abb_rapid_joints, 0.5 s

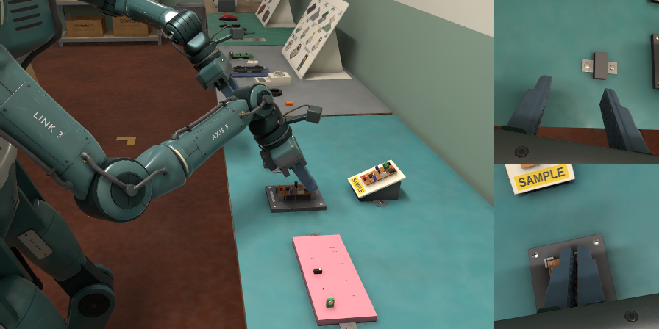R joints 32 2 -38 77 -3 -77 -134, 585 -66 45, 56 -8 -82, -14 -99 0, 5. L joints 63 53 -82 116 -140 62 56, 501 170 133, 57 -17 -81, -28 -96 1, 50. Torso joints 451. Base. Camera 279 -791 494, 21 86 -46, 97 -23 1
T_ROB_R: MoveAbsJ [32.2,1.7,-38.2,77.3,-3.5,-77.5,-134.2], vmax, fine, tool0;
T_ROB_R: g_MoveTo 4.7;
T_ROB_L: MoveAbsJ [62.6,52.5,-81.9,116.0,-140.2,61.6,56.2], vmax, fine, tool0;
T_ROB_L: g_MoveTo 50.0;
Set_torso [451.0];
Set_base [0.0,0.0,0.0];

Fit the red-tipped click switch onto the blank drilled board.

T_ROB_R: MoveAbsJ [32.2,1.6,-38.3,76.7,-3.4,-77.1,-134.2], vmax, fine, tool0;
T_ROB_R: g_MoveTo 0.4;
